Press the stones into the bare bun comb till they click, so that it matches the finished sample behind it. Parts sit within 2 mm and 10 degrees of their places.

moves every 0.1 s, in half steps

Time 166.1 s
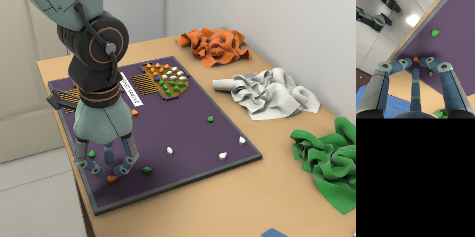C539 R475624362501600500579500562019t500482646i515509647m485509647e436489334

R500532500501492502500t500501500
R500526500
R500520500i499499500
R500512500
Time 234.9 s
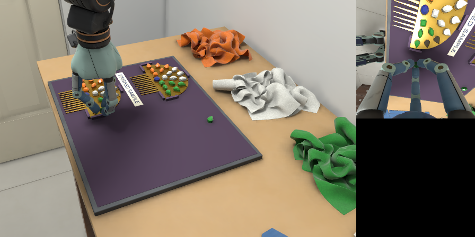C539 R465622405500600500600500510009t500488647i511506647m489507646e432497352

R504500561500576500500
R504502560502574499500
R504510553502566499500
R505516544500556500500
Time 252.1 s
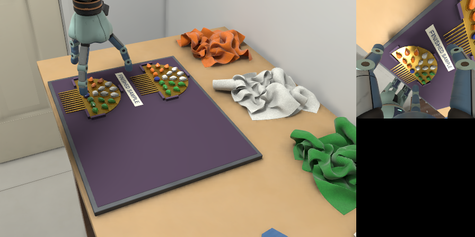C539 R455622438500600499576500435142t500419647i570540647m430540647e428512371

R476502570t500499500
R478500559
R485500540
R492500523
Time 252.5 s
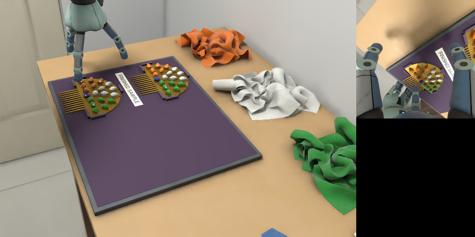C539 R450622451500600500576500435142t500418647i571541647m429541647e425520378

R497500509
R499500502
hold
hold
R503500497500498500500t500505500i495497500m504498500
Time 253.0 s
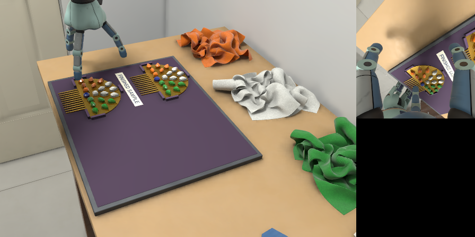C539 R450622452500600500576500435142t500418647i571541647m429541647e424521379

R504500493
R507500488500496500500t500505500m504498500
R507500483500494500500t500504500i497498500m504498500
R509500481500492500500i496498500
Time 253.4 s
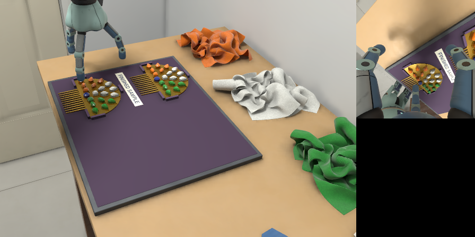C539 R451622450500600500578500438136t500424647i566538647m434538647e425520377

R509500481500492500500t500503500i496498500m503498500
R509500481500492500500t500503500i496498500m503498500
R509500481500492500500t500503500i497498500m503498500
R509500481500494500500t500503500i497498500m503498500
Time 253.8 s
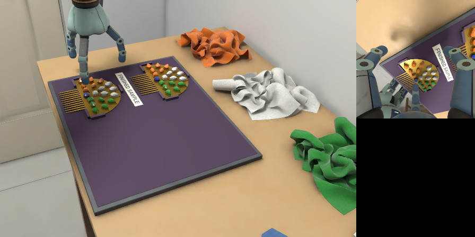C539 R453622446500600500582500443126t500428647i561535647m439535647e426517375

R508500479500494500500t500503500i497498500m503498500
R508500479500492500500t500503500i497498500m503498500
R509500481500492500500t500503500i496498500m503498500
R509500481500492500500t500503500i496498500m503498500
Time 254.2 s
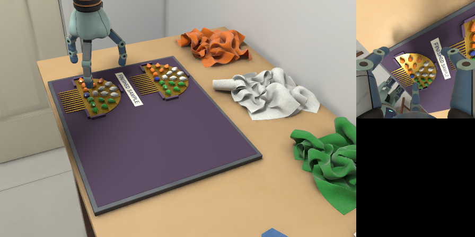C539 R455622441500600500585500447117t500432647i557533647m442533647e427514372

R511500480500492500500t500503500i496498500m503498500
R510500478498492501500t500503500i496498500m503498500
R508500479498494501500t500497500i496498500m503498500
R509500481500494500500i496498500m503498500
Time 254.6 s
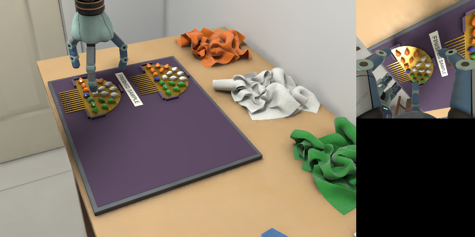C539 R457622436500600500588500452110t500435647i552531647m445531647e429512370

R509500481500492500500i496498500m503498500
R509500481500492500500i496497500m504498500
R509500481500492500500i496497500
R511500480500492500500i496497500m504498500
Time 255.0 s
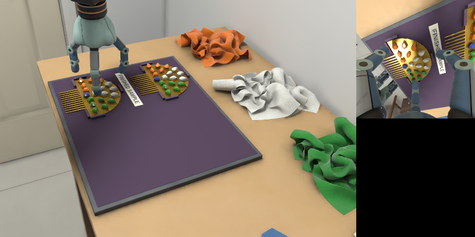C539 R459622432500600500591500458105t500431647i548528647m449529647e430509368

R509500481500494500500i496498500m504498500
R507506481499494498500i496498500
R505514484499494498500i496498500m504498500
R505516490500496500500i496498500m504498500
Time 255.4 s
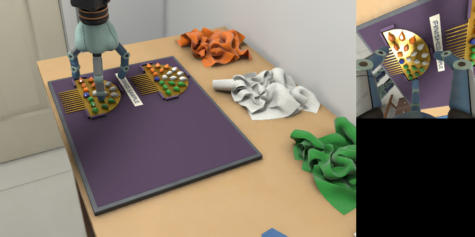C539 R461623428501600500593500462099t500431647i543525647m453527647e430508366

R505514494i496498500m504498500
R501510498i496497500m504498500
Ri496497500m504498500
Ri496497500m504498500
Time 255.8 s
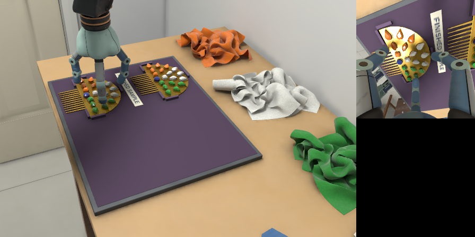C539 R461626427500600500593500463093t500431647i539522647m458525647e431509366

Ri495498500m504498500
Ri495498500m504497500
Ri495498500m504497500
Ri495497500m504497500
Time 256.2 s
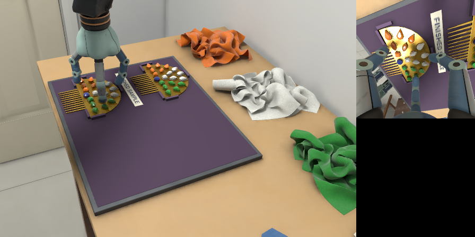C539 R461626427500600500593500463085t500431647i534520647m462522647e431509366

Ri495497500m505497500
Ri495497500m505497500
Ri495497500m505497500
Ri495497500m505497500
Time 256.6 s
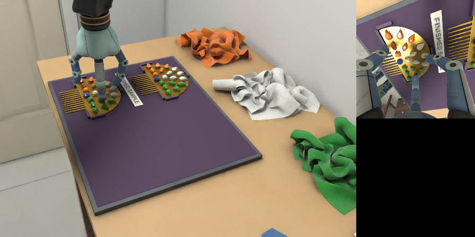C539 R461626427500600500593500463077t500431647i528517647m467518647e431509366

Ri495497500m505497500
Ri495497500m505497500
Ri495497500m505497500
Ri495497500m505497500
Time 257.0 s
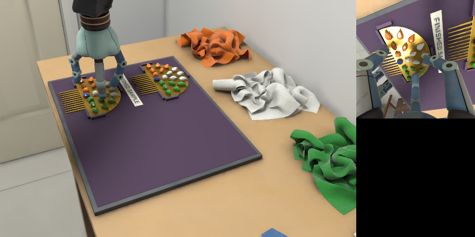C539 R461626427500600500593500463068t500431647i522513647m473515647e431509366

Ri495497500m505497500
Ri495497500m505497500
Ri495497500m505497500
Ri495497500m505497500
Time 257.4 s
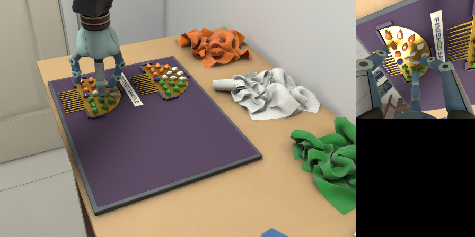C539 R461626427500600500593500463060t500431647i517510647m478512647e431509366

Ri495497500m506497500
Ri495497500m506497500
Ri495497500m506497500
Ri495497500m506497500
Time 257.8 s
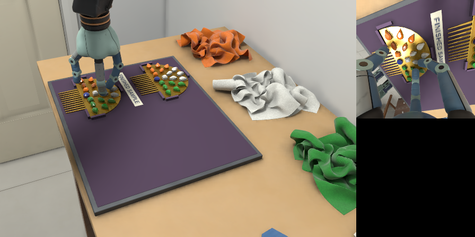C539 R461626427500600500593500463050t500431647i511507647m485508647e431509366

Ri495497499m506497499
Ri495496499m506497499
Ri495497500m505497500
Ri497498500m504497500
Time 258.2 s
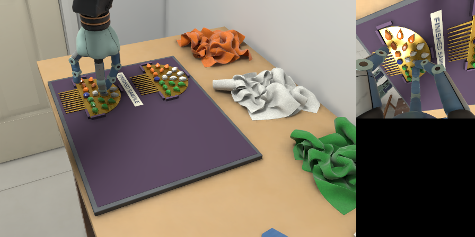C539 R461626427500600500593500463041t500431647i506503647m491505647e431509366

Rm505497500
Rt500514500i493497496m507497496
Rt500526499i481490487m518490487
Rt500512499i498500499m503499499
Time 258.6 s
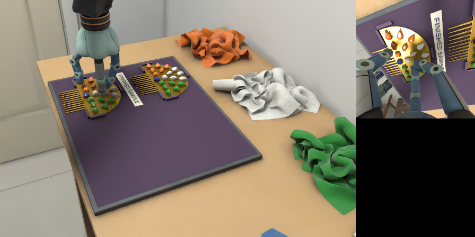C539 R461626427500600500593500463033t500439647i505501647m493503647e431509366

Rt500505499
Rt500505500
R500502500t500505500i504505500m498503499
R502508499t500505500
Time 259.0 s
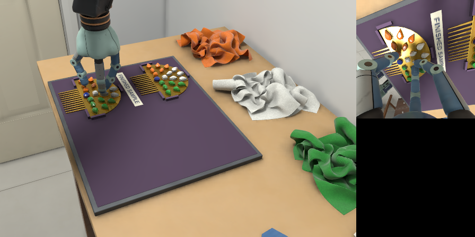C539 R461626427500600500593500463025t500453646i507502647m493503647e431509366

R503512497t500505500
R501512498i500502500m499501500
R500514500t500504500
R502520499t500504500
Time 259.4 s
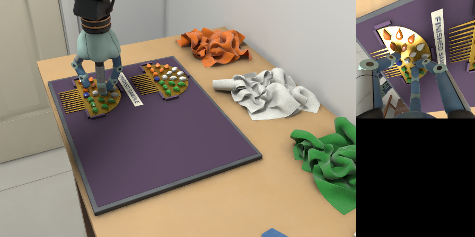C539 R461627427500600501593500463027t500456646i509505647m491504646e432510367

R502526499t500504501
R502528499t500504501
R504532499
R503534497t500504501
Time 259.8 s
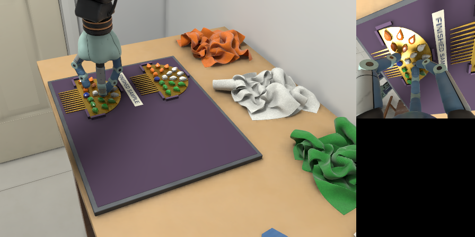C539 R461628427497600502593503463026t500457646i508505647m491505646e433511367

R503536497t500505500i493495496m507496496
hold
hold
hold
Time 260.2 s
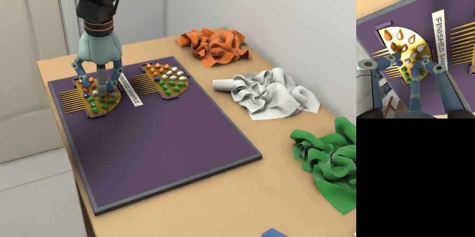C539 R461628427496600503593505463025t500456645i508504646m492503646e433511366

hold
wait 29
R502520499
R502506499
R502498499
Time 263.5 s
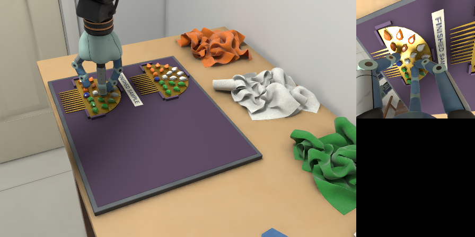C539 R461628427497600502593503463025t500456646i508504646m492503646e433510366

R501494498t500507500i493496496m507498497
R499490498t500505500i492496496m508497496
R498486501t500504500i491496495m508497496
Rt500506499i491497495m509497495
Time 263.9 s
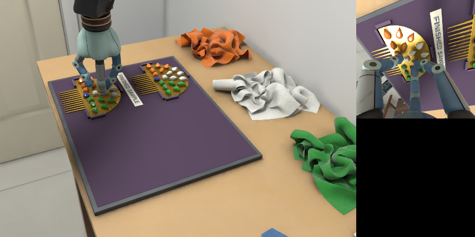C539 R462625427500600500593500463016t500464646i506501645m494501644e431509366

Rt500502501i503504502m498504502
Rt500503501
Rt500502501i498501501m502502502
Rt500504501
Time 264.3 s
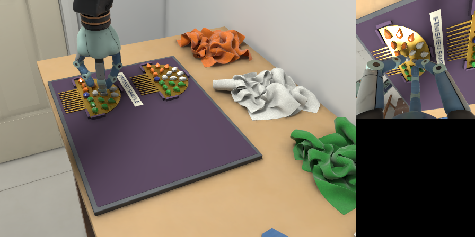C539 R462625427500600500593500463017t500468646i508504647m492504646e431509366

Rt500505500i496498500m504498500
Rt500505500
Rt500506500
Rt500505500
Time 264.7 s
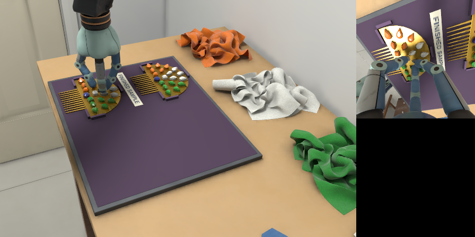C539 R462625427500600500593500463011t500474647i507502648m494503648e431509366

Rt500505500
Rt500505500
Rt500505500
Rt500505500
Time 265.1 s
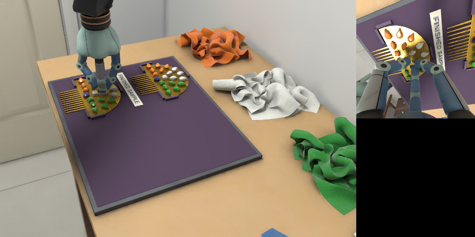C539 R462625427500600500593500463007t500480647i507502648m494502648e431509366

Rt500505500
Rt500505500
Rt500505500
Rt500505500
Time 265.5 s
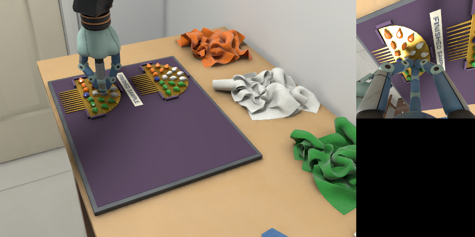C539 R462625427500600500593500463003t500486647i507502648m494502648e431509366

Rt500505500
Rt500505500
Rt500506500
Rt500506500
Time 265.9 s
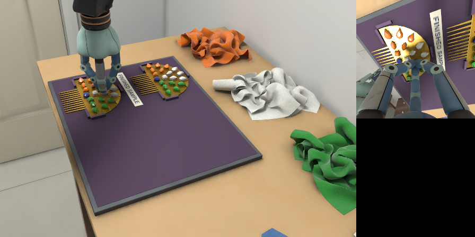C539 R462625427500600500593500463000t500491648i507503648m493503648e431509366

Rt500504498i493497497m507497497
Rt500504497i493496496m507496496
Ri493496496
Rt500505498i493496496m507496496
Rt500505498
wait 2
R500506500i494497497m506497497
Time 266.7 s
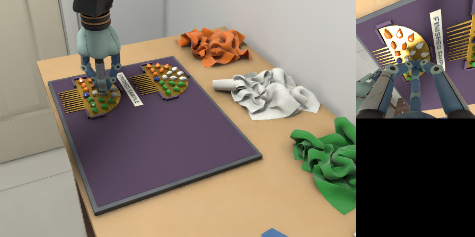C539 R462625427500600500593500463000t500492647i506503648m494503648e431509366

R500514500t500502498i498499497m502499497
R500516500t500499499i502501498m498501498
R500514500t500498499i503502499m497502499
R500516500
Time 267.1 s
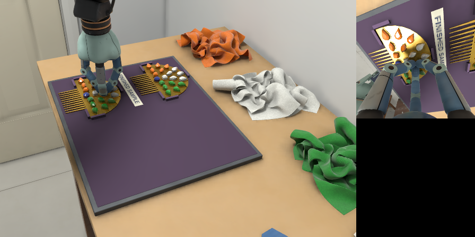C539 R462628427500600500593500463002t500491646i508504646m492504646e432510367

R500518500
R500520500
R500522500i499500500m501500500
R499524498t500503499i493496497m506496497
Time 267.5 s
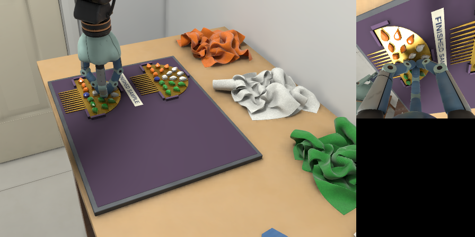C539 R462629427501600501593500463002t500492645i508504646m492505646e432511367

R499526498
hold
R499526498i494497497
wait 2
R499514498
R499502498i495498498m504497498
R499498498t500501499i498499499m501499499
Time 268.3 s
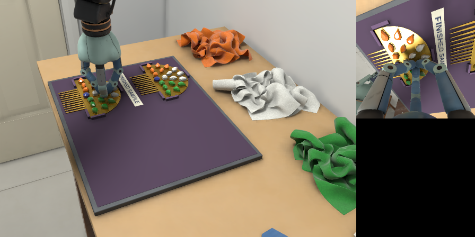C539 R462628427500600500593500463002t500492645i508504646m492505646e432511367

R499494498t500499500i501500500m499501500
R500482500t500497500i502501500m498501500
R501472504t500499500i501500500m499501500
R508472519t500491500i508505500m492505500
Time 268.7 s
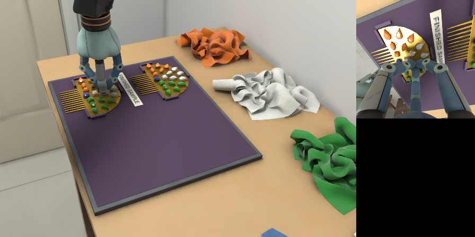C539 R462626427500600500593500463004t500490645i509504646m491506645e431509366

R514478540t500479501i519511501m481510501
R525490568t500471502i528517501m472516502
R531498587t500464502i533520501m466519501
R533502588t500460500i535521500m465520500
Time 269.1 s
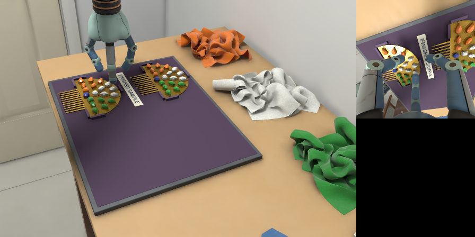C539 R466622441500600500593500463063t500460647i534520647m466520647e432518372

R530502577500500500500t500458499i535521499m465520499
R519500555t500474500i526515499m474515499
R511500534
R505500517t500494499
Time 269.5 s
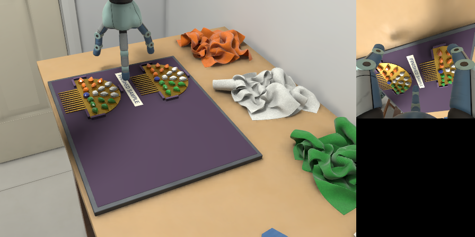C539 R471622453500600499593500463142t500421647i570541647m430541647e434534380

hold
Rt500498499
hold
R501498498
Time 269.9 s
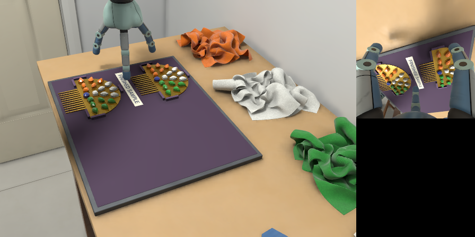C539 R471622454500600500593500463142t500418647i571541647m429541647e434535380

R502490485
R501480468
R501474448
R502472430
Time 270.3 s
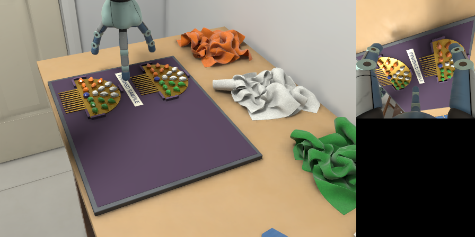C539 R471619449500600500593500463142t500418647i571541647m429541647e434525375

R502468418
R500464412
R500460412
R503460413
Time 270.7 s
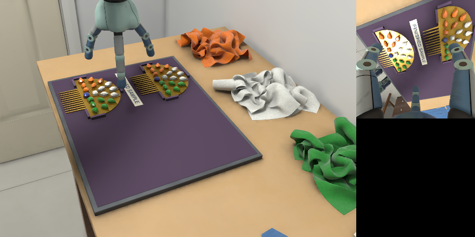C539 R472611429500600500593500463142t500418647i571541647m429541647e433507363

R503460413
R502460411
R502460411
R503462413
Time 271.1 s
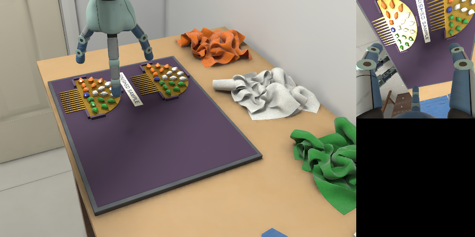C539 R472602409500600501593500463142t500418647i571541647m429541647e430493349

R502466424
R502472439
R502480458
R501488475
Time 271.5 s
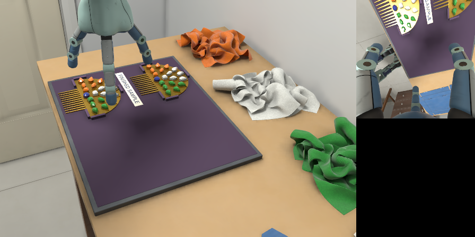C539 R473596396500600501593500463142t500418647i571541647m429541647e427486339

R501494489
hold
hold
hold
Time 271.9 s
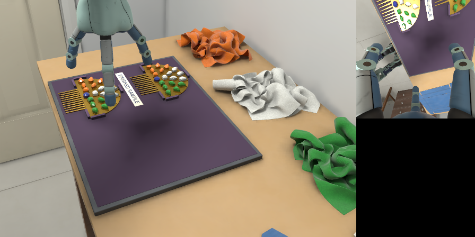C539 R473595394500600500593500463142t500418647i571541647m429541647e426485338

hold
hold
hold
hold
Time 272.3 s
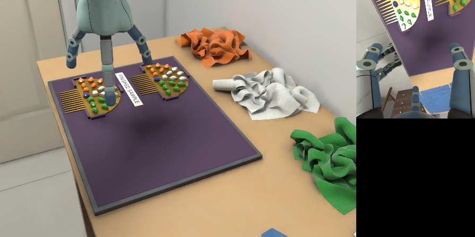C539 R473595394500600500593500463142t500418647i571541647m429541647e426485338

hold
hold
hold
hold
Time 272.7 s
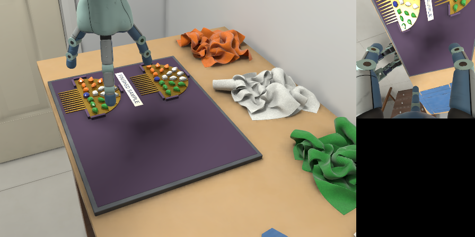C539 R473595394500600500593500463142t500418647i571541647m429541647e426485338

done
